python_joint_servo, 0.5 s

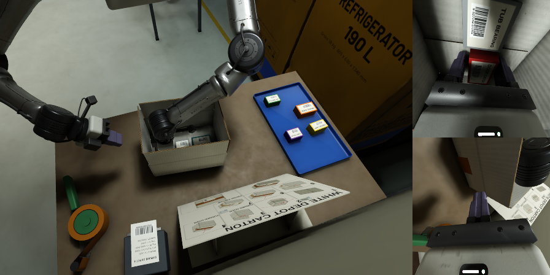R joints 17 57 -37 113 87 -60 38, 414 -237 186, 9 66 -74, 10 74 67, 0. L joints 63 -2 -113 73 68 -62 -12, 414 -100 29, 0 -3 -100, 99 -14 0, 57. Torso joints 480. Base. Camera 820 -102 808, -46 18 -87, 33 94 2
right.servo_j([0.303, 0.991, -0.637, 1.980, 1.512, -1.052, 0.671])
right.gripper.move(0.000)
left.servo_j([1.097, -0.042, -1.965, 1.274, 1.188, -1.078, -0.214])
left.gripper.move(0.057)
torso.move(0.480)
base.move(0.000, 0.000, 0.000)

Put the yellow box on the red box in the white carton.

left.servo_j([1.271, 0.024, -1.879, 1.537, 1.270, -1.225, -0.108])
left.gripper.move(0.058)
